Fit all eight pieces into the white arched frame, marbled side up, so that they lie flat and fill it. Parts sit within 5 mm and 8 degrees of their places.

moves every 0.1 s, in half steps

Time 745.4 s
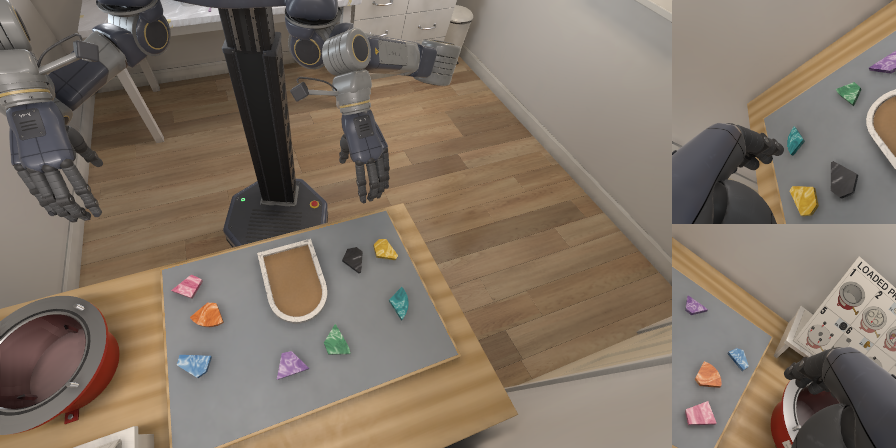C557 R397611339505600497531496405096t515488623i521606624m504606625r487607622l472604602e342619395 L510633365498600497461503592096t515512623i521394624m504394625r487393622l472396602e560610437

R500498502 L500498502
Lm500502500
Li498500500m500519499r500511501l500502501
R498500504 Li496500500m500544485r500542494l502524507
Li495500500m501555462r502563467l506554496
Lm502541456r503551448l507561468
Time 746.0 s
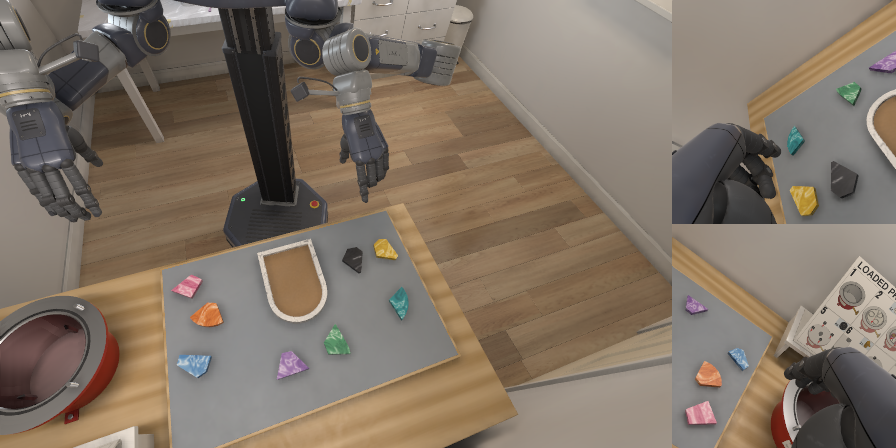C557 R396611339505600498531496405096t515488623i521606624m504606625r487607622l472604602e342619395 L510633365498600497461502592076t515512623i517395624m505448599r488450602l476438605e560610437

Li498500500m502517469r502523457l505538455
Ll501510465
Lm500501494l500499484
Lm500500496r500500498
Rm500498500 Lr500499496l501500497
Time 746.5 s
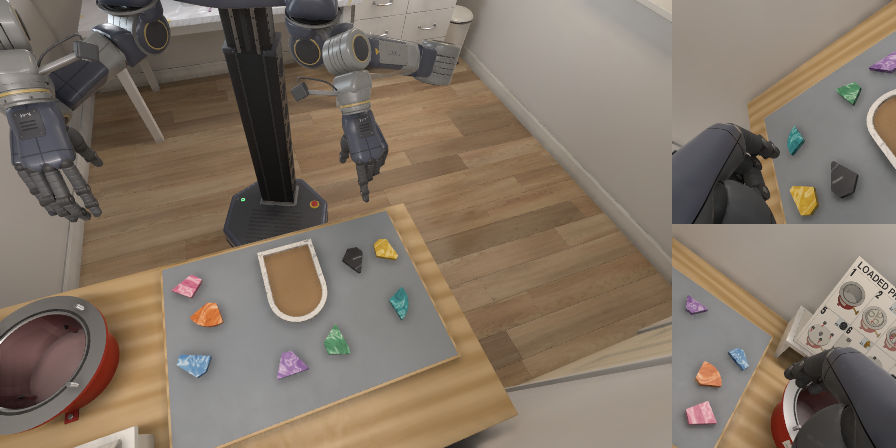C557 R396611339505600498531496405096t515488623i521606624m504606625r487607622l472604602e342619395 L510633365498600497461502592072t515512623i515395624m506456575r490460570l478461561e560610437

Ri498500500m500481499r500489501l500498501 Lr500500498
Ri496500500m500456485r500458494l502476507 Lr500500498
Ri495500500m502445462r502437467l506446496 Lr500500498
Rm502459456r503450447l507439468
Ri498500500m502483469r502477457l505462455
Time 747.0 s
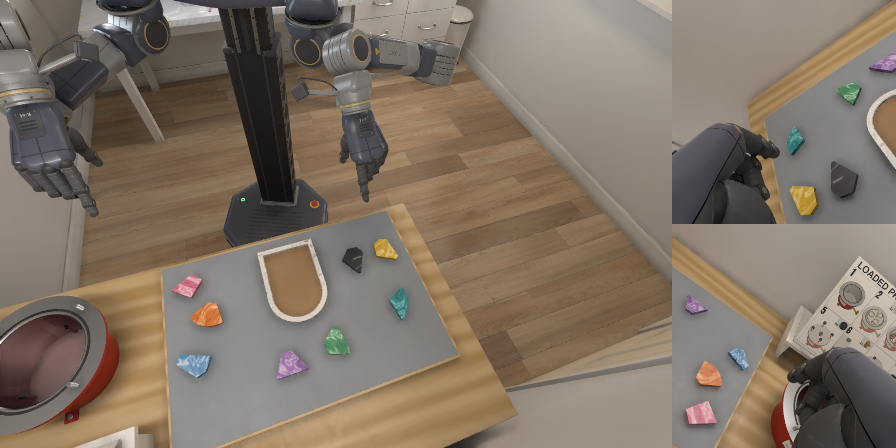C557 R396611339505600498531496405072t515488623i516604624m506545585r490540580l478541586e342619395 L510633365498600497461502592072t515512623i515394624m506456575r490460566l479461560e560610437

Rl501489465
Rm500499494l500500486
Rm500500496r500500498l500501494
R500494502m500500497r500500498 L498496504
R500484502r500500498e500486500 L498484504e500486498
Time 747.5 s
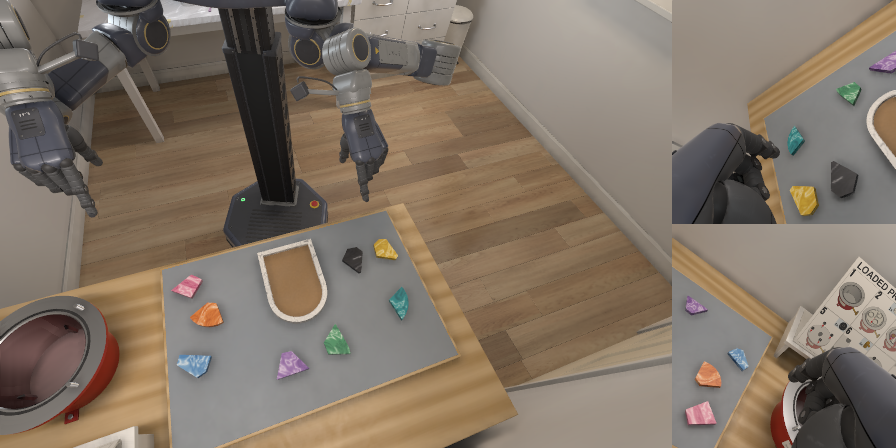C557 R397611339505600498531496405072t515488623i515605624m506544575r490539569l478539561e342618394 L510633365498600497461502592072t515512623i515394624m506456575r490460566l479461560e560610437

R498472502r500500498e500472500 L498470502e500470498
R498460504e500462500 L500458502e499460496
R498450504r500500498e502454498 L499450504e499456494
R500448502r500501499e502452498 L498450502e499454496
R500452502r500501499e502456498 L498452502e499454496
